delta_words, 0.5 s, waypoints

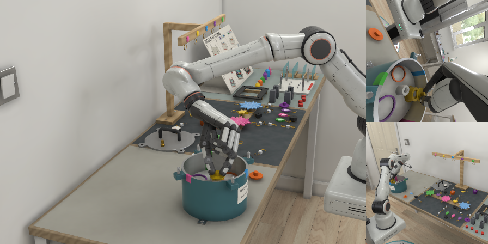R 83 644 1240, -12 83 -55, 96 -4 -26, 1, tips 21 49 177, 23 81 178, 9 62 96, -14 59 85, -30 57 77. Base. Camera 790, -1 37 93, 100 3 0

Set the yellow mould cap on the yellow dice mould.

R down 18 tipaway 0 close 1t501505498i500496499m500500500r500500500l501500500 B500500500
